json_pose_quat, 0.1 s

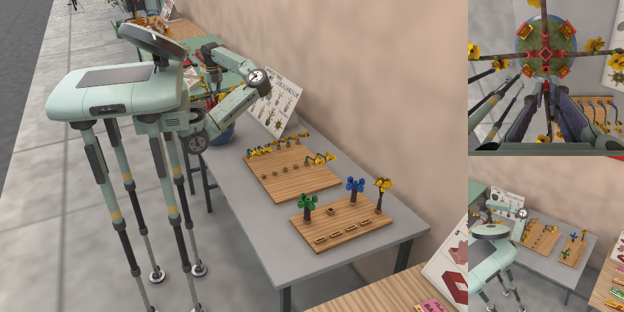R 328 421 275, 0 -5 -100, 96 26 -1, 11. Base. Camera 372 -1325 1070, 1 83 -56, 99 -7 -8
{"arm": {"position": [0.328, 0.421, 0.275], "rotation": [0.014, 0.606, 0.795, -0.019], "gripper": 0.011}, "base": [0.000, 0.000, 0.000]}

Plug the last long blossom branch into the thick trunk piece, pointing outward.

{"arm": {"position": [0.319, 0.441, 0.271], "rotation": [0.014, 0.609, 0.793, -0.012], "gripper": 0.000}}
